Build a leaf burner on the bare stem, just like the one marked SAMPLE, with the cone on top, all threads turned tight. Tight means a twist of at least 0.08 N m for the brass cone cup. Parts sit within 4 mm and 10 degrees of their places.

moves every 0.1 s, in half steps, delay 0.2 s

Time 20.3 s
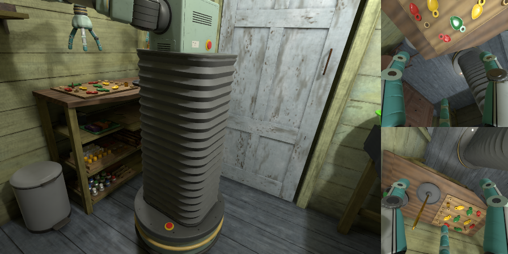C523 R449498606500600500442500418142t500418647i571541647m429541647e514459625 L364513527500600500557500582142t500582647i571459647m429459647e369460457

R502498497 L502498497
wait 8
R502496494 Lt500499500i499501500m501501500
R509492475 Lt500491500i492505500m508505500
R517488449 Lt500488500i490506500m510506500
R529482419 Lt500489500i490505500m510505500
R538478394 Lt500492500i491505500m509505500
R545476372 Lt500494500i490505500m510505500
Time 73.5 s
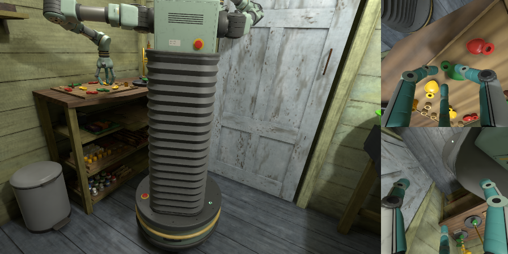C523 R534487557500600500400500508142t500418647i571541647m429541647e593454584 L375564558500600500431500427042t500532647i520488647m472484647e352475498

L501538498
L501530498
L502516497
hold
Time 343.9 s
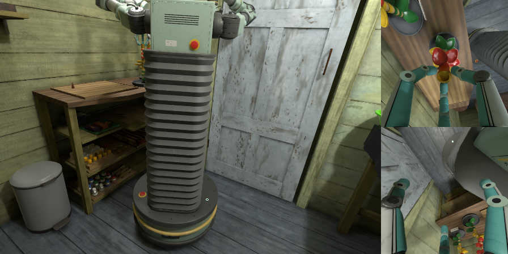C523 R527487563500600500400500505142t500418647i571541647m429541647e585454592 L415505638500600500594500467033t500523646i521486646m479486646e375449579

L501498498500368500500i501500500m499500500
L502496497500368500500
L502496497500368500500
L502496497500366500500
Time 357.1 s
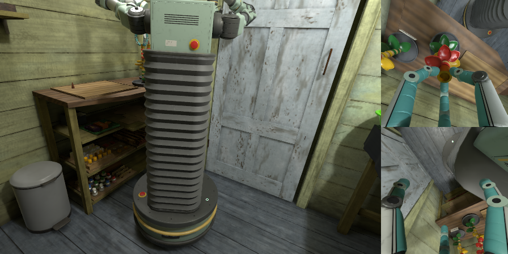C523 R527487563500600500400500505142t500418647i571541647m429541647e585454592 L415505638500600500550500414024t500520646i517490646m483490646e375447579

hold
hold
L502496497500496500500t500490496i486508493m513508494
L502496497500488500500t500497499i495503498m504503498
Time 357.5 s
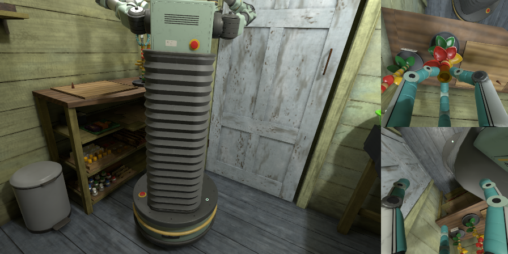C523 R527487563500600500400500505142t500418647i571541647m429541647e585454592 L415506638500600500512500401024t500520646i517490646m482490646e375446579

L502496497500448500500t500501500i501500500m499500500
L502496497500406500500t500502500i502499500m498499500
L502496497500376500500t500503500i503498500m497499500
L501498496500366500500t500503500
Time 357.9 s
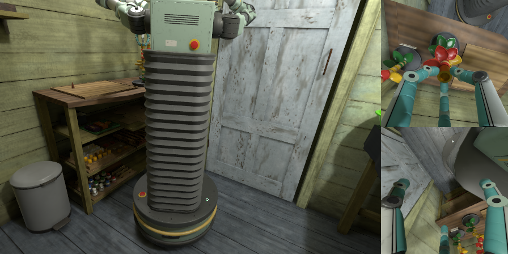C523 R527487563500600500400500505142t500418647i571541647m429541647e585454592 L415505638500600500531500405027t500521646i518490646m481488647e375446579

L502498497500362500500
L502498497500360500500i502499500
L501496498502360501500t500502500i502499500m499499500
L499498497502362501500
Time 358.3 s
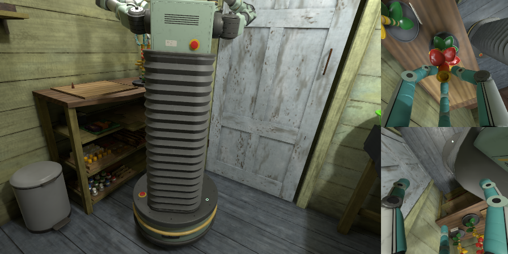C523 R527487563500600500400500505142t500418647i571541647m429541647e585454592 L415505637500600500592500461032t500524646i521488646m479488646e375448579

L502496497500362500500
L502498497501362498500
L501498498500362500500
L501498498500362500500
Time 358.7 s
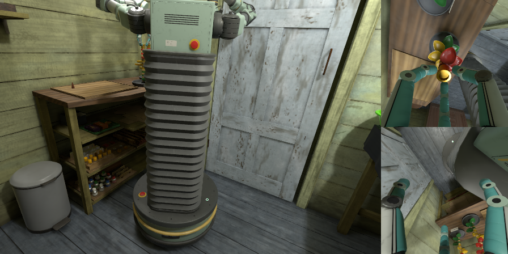C523 R527487563500600500400500505142t500418647i571541647m429541647e585454592 L415505637500600500593500536035t500526646i522487646m478487647e374451580

L501496498500362500500
L502496497500362500500t500501500i501499500m499500500
L502496497500362500500
L502498497500362500500
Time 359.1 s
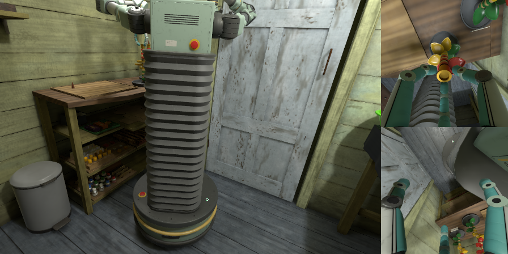C523 R527487563500600500400500505142t500418647i571541647m429541647e585454592 L415505638500600500531500595036t500526646i522487646m478487647e374454580

L502498497500362500500
L502498497500362500500
L502496497500360500500
L501496498500360500500
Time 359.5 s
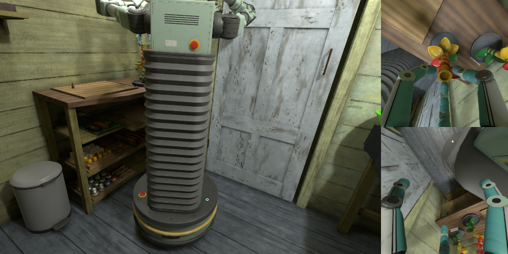C523 R527487563500600500400500505142t500418647i571541647m429541647e585454592 L415505638500600500446500584037t500527646i523486646m477487647e373457581

L501498498500362500500
L501498498500362500500
L502498497500362500500
L502496497500370500500
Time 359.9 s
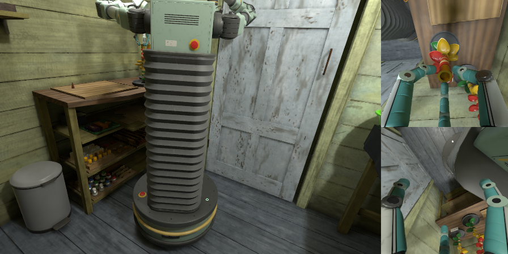C523 R527487563500600500400500505142t500418647i571541647m429541647e585454592 L415505638500600500400500500038t500527646i523486646m477487647e373460582

L502498497500412500500
L501498498500458500500
L502496497500488500500
L502496497
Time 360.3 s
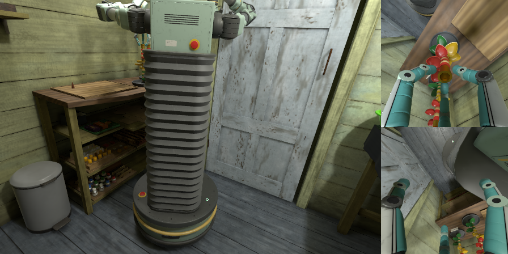C523 R527487563500600500400500505142t500418647i571541647m429541647e585454592 L415505637500600500424500435038t500527646i523486646m477487647e373464583

hold
Lt500497500i497502500m504502500
Lt500496500i496502500
Lt500496500i496502500m504502500
Lt500496500i496503500m504503500
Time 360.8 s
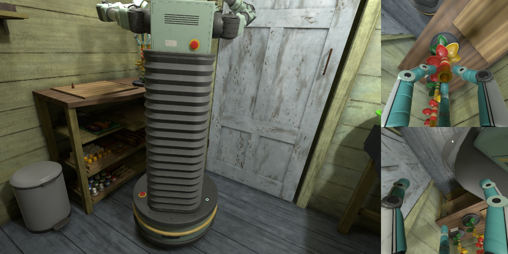C523 R527487563500600500400500505142t500418647i571541647m429541647e585454592 L415505637500600500425500433037t500526646i523487646m477487647e373464583

Lt500496500i496503500m501500500
Lt500496500
Lt500497499i495503498m507504497
Lt500493497i491505495m512508494
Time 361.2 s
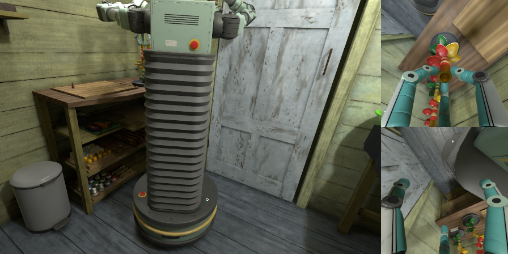C523 R527487563500600500400500505142t500418647i571541647m429541647e585454592 L415505637500600500425500433027t500521647i518490647m480488647e373464583

L501498498500508500500t500491495i488507493m515509492
L501498498500550500500
L502496497500596500500m514508494
L502496497500626500500m513508494
L502496497500636500500t500490496i488506494
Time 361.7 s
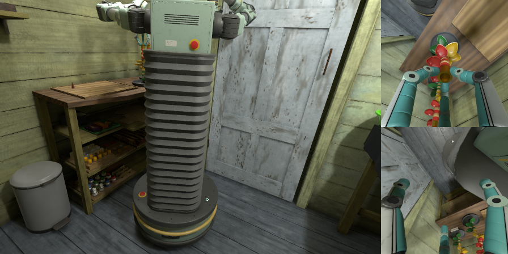C523 R527487563500600500400500505142t500418647i571541647m429541647e585454592 L415506638500600500419500441024t500521646i517491646m482490646e373464583

L501496498500638500500t500489495i486507493m516509492
L501496498502638501500t500487494i484508491m517510490
L502496497502638501500t500486494i484509491m518511490
L502496497500638500500i483509491
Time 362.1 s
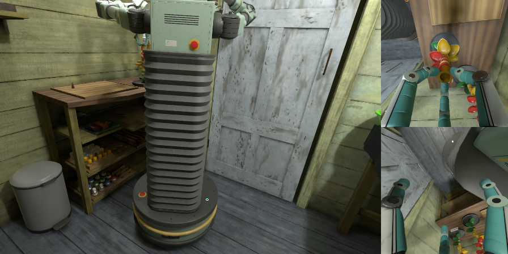C523 R527487563500600500400500505142t500418647i571541647m429541647e585454592 L415506637500600500400500509024t500521646i517491646m482490646e373460582

L504496498500638500500
L504496498500638500500
L504496498500638500500
L504496498500638500500
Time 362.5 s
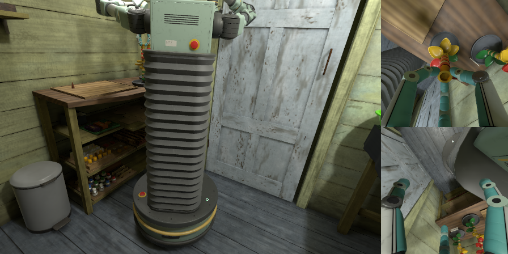C523 R527487563500600500400500505142t500418647i571541647m429541647e585454592 L415506637500600500444500583024t500520646i517491646m482490646e373456581

L504496498500638500500
L505496496502640501500
L505496496502640501500
L505496496500638500500
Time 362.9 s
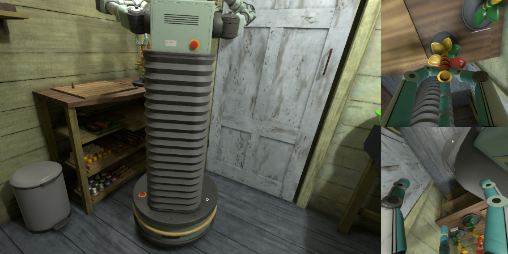C523 R527487563500600500400500505142t500418647i571541647m429541647e585454592 L415506638500600500538500592024t500520646i517491646m483490646e374453580

L505496496500638500500
L503496495500638500500
L503496495500638500500
L503496495500638500500
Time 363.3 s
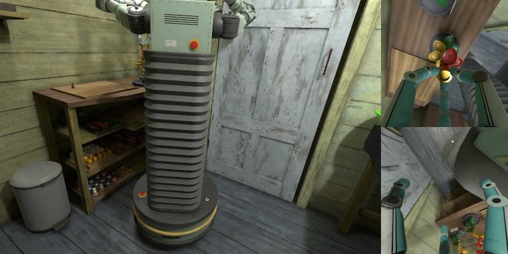C523 R527487563500600500400500505142t500418647i571541647m429541647e585454592 L415506638500600500592500539024t500520646i517491646m483489646e374450580

L503496495500638500500i482509490m516512491
L503496495500638500500
L503496495499638502500
L503496495499630502500
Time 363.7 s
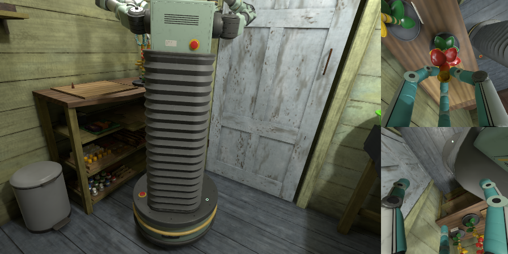C523 R527487563500600500400500505142t500418647i571541647m429541647e585454592 L415506638500600500588500453024t500520646i517490646m483489646e375448579

L502496497500590500500
L502496497500544500500
hold
Lt500492496i489507494m512508494
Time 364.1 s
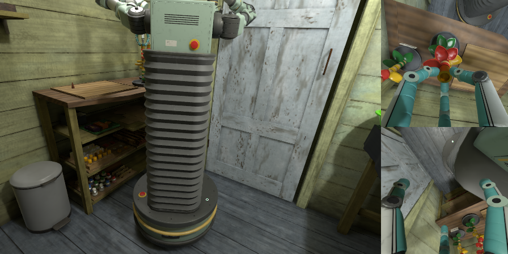C523 R527487563500600500400500505142t500418647i571541647m429541647e585454592 L415506638500600500524500403024t500520646i516490646m482490646e375446579

hold
Lt500494498i492505496m509506496
L502496497500498500500t500497499i497502499m503502499
L502496497500488500500t500501500i500499500m499500500
L502496497500452500500t500502500i501499500m498499500
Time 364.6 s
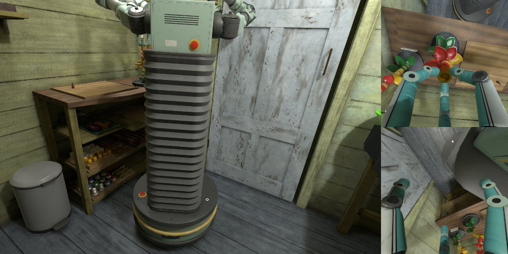C523 R527487563500600500400500505142t500418647i571541647m429541647e585454592 L415506638500600500513500401025t500521646i517490646m482490646e375446579

L501496496500414500500t500503500i502498500m497499500
L501498496500386500500t500503500i502498500
L501498496500376500500t500501500
L501498498500374500500
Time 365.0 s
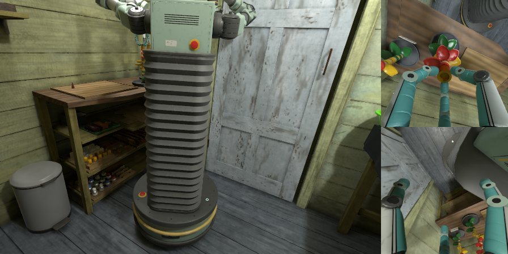C523 R527487563500600500400500505142t500418647i571541647m429541647e585454592 L415505638500600500547500412030t500523646i519489646m479488647e375447579

L501498498501372498500t500501500i502499500m499499500
L501498498501372498500
L502498497500372500500
L502496497500374500500t500501501i501500500
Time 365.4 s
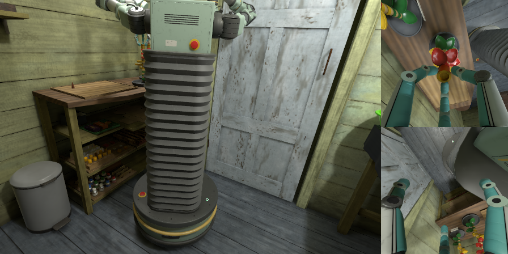C523 R527487563500600500400500505142t500418647i571541647m429541647e585454592 L415506638500600500596500473033t500524646i521487646m478488647e375449579

L502496497500372500500t500501501i501500500
L502496497500372500500
L501498498500372500500t500501500i501500500
L501498498500374500500
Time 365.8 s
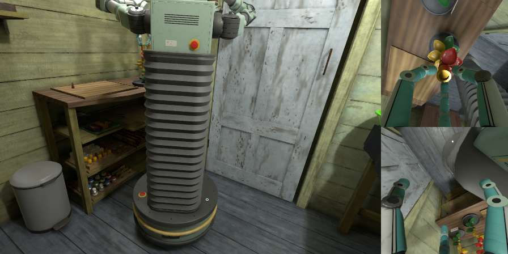C523 R527487563500600500400500505142t500418647i571541647m429541647e585454592 L415506638500600500590500543035t500526647i522487646m477487647e374451580

L501498498500374500500
L502496497500372500500
L502496497500372500500
L502496497500372500500
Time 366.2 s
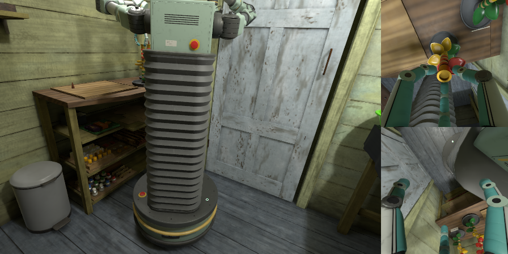C523 R527487563500600500400500505142t500418647i571541647m429541647e585454592 L415506638500600500521500598037t500527647i523487647m477487647e374454580

L502498497500372500500
L502498497500372500500
L501498498500374500500
L501498498500374500500
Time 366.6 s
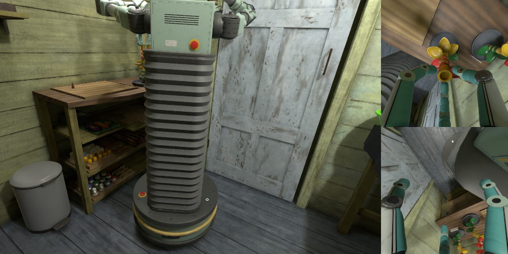C523 R527487563500600500400500505142t500418647i571541647m429541647e585454592 L415506638500600500443500582037t500527647i523487647m477487647e373457581

L502496497500380500500
L502496497500418500500
L502496497500460500500
hold
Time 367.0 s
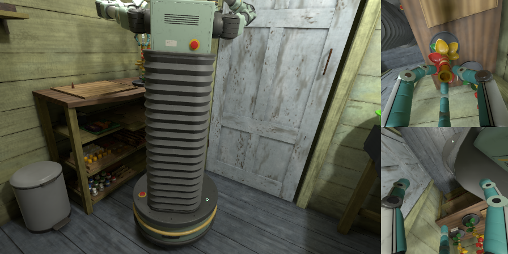C523 R527487563500600500400500505142t500418647i571541647m429541647e585454592 L415505638500600500402500518037t500527647i523487647m477487647e373460582

hold
hold
Lt500495500i496502500m505503500
hold
Lt500495500i496502500m505503500
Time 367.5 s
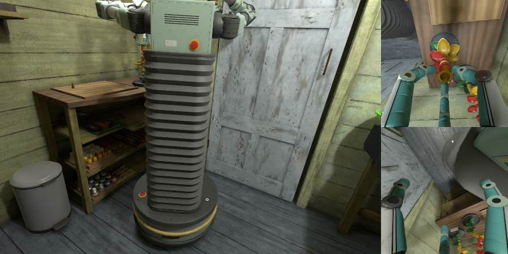C523 R527487563500600500400500505142t500418647i571541647m429541647e585454592 L415506637500600500400500509037t500527647i523487647m477487647e373461582

Lt500495500i496503500m504502500
Lt500496499i497502499m505502498
Lt500493496i493504496m509505495
Lt500490495i489506494m513508493
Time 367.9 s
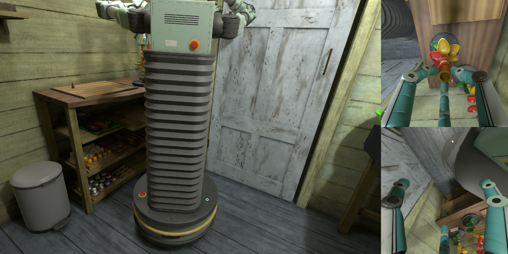C523 R527487563500600500400500505142t500418647i571541647m429541647e585454592 L415505638500600500400500509027t500522647i518489647m482489647e373461582

Lm513508493
L502496497500526500500t500490496i489506495
L502496497500572500500
L502496497500612500500
L502496497500630500500i490506495
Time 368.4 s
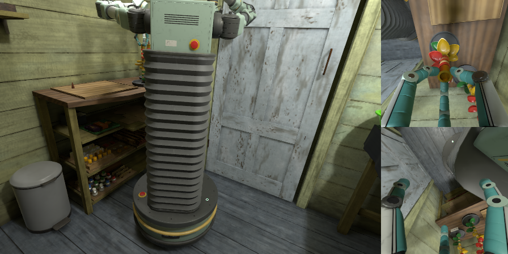C523 R527487563500600500400500505142t500418647i571541647m429541647e585454592 L415506638500600500401500513024t500521646i517490646m483490646e373460582

L502496497500634500500t500488495i488507494m515508492
L502496497502634501500t500487494i486508493m517509491
L502496497502636501500t500485493i485509491m518510489
L502496497502636501500m518511490
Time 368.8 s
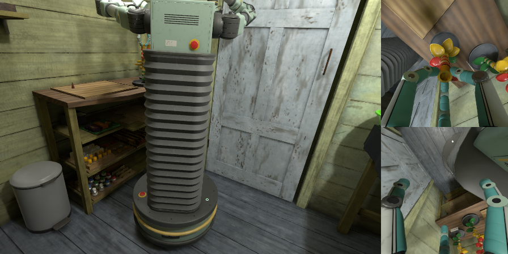C523 R527487563500600500400500505142t500418647i571541647m429541647e585454592 L415506637500600500437500578024t500521646i517490646m483491646e373457581

L504496498500636500500
L504496498500634500500
L504496498500634500500
L504496498500636500500
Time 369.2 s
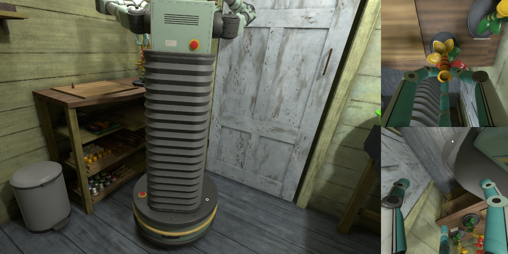C523 R527487563500600500400500505142t500418647i571541647m429541647e585454592 L415506638500600500519500598023t500520646i517490645m483491646e373454580

L504496498502636501500
L504496498502636501500
L502496497502636501500
L502496497500636500500
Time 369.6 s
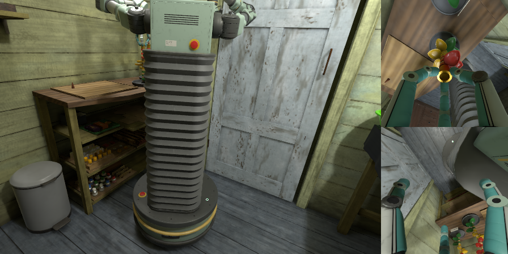C523 R527487563500600500400500505142t500418647i571541647m429541647e585454592 L415506638500600500581500559023t500520646i517490645m483490646e374451580

L502496497500634500500
L502496497500634500500
L503496495500622500500
L503496495500598500500
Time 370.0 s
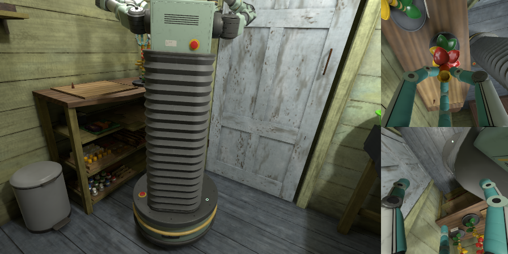C523 R527487563500600500400500505142t500418647i571541647m429541647e585454592 L415506638500600500594500466023t500520646i517490645m483490646e374449579

L505496496500576500500
L502496497500564500500t500487494i485511492m518510490
L502496497500562500500
L502496497500562500500i487513492m520508490
